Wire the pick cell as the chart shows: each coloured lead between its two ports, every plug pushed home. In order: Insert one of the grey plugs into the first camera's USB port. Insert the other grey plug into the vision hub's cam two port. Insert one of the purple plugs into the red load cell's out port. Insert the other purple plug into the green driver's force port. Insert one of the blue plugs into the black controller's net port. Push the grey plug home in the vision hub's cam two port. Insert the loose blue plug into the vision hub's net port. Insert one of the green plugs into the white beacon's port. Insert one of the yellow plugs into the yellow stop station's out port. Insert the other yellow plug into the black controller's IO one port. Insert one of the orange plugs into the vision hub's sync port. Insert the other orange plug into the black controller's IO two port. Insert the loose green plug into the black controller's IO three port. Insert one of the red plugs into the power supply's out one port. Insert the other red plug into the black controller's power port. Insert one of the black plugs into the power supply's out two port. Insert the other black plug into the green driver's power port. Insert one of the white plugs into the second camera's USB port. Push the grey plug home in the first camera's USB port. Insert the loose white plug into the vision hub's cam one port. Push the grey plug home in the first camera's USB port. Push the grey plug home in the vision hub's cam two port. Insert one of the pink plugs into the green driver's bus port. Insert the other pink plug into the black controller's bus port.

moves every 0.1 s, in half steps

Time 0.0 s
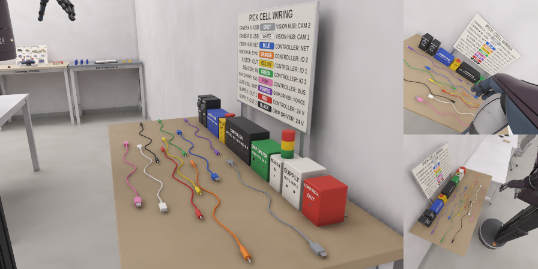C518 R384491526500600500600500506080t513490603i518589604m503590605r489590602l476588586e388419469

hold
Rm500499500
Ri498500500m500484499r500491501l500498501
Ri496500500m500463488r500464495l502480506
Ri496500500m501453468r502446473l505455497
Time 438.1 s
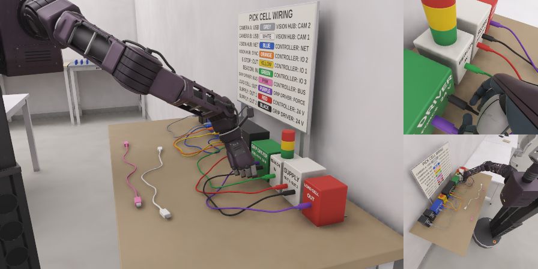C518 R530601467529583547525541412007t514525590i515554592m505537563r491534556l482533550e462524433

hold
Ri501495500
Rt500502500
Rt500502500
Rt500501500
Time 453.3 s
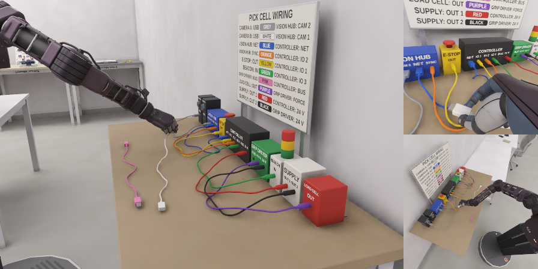C518 R467592546526581553589500455005t514528604i513553605m505538553r492536547l482535543e408525480

B544553459
B546554458
B547556457
B549557456
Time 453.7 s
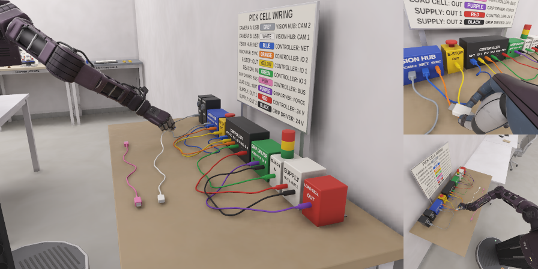C518 R465592555532581549583500445005t514528604i513553605m505538553r492536547l482535543e397525497

B550558455
B550558455
B551560454
B552561453
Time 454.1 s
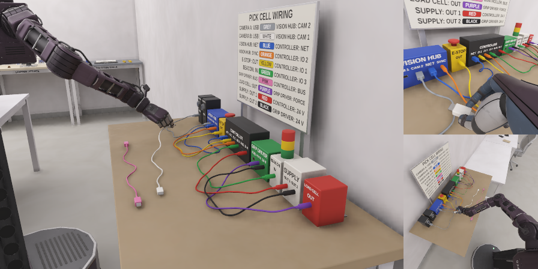C518 R463592565539581544575500434005t514528604i513553605m505538553r492536547l482535543e389525516

B552561453
B552560453
B552560453
B551560453
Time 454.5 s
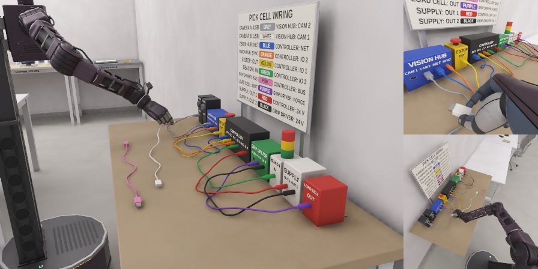C518 R463592576544581539566500425005t514528604i513553605m505538553r492536547l482535543e383525537

B549559455
Rt501507498 B550558455
B548556457
B546554458
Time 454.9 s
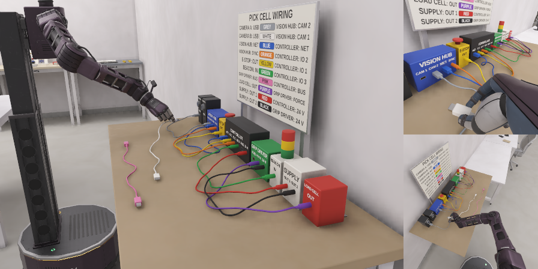C518 R464592587549581533556500417005t514528604i513553605m505538553r492536547l482535543e380525558

B544553459
B543551461
B541549463
B539546465
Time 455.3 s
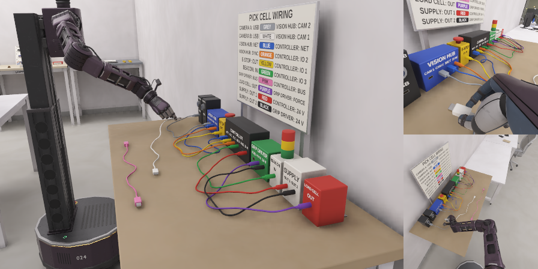C518 R466592595552581527546500411005t514528604i513553605m505538553r492536547l482535543e379525576

B536543467
B534540469
B532538471
B529535473
